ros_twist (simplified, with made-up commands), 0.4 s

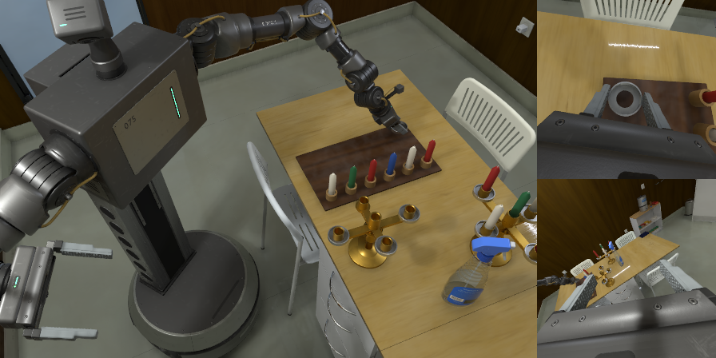R 392 -398 579, 80 52 -30, 49 -86 -16, 110. L 552 686 50, 48 43 -77, 67 -75 0, 56. Camera 792 -488 1195, -36 51 -78, 86 51 -6

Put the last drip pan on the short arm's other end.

right_twist: {linear: {x: 0.000, y: 0.001, z: 0.000}, angular: {x: 0.00, y: 0.00, z: 0.00}}
right_gripper: {position: 0.110}
left_twist: {linear: {x: 0.018, y: -0.149, z: 0.150}, angular: {x: 0.01, y: 0.00, z: -0.35}}
left_gripper: {position: 0.046}
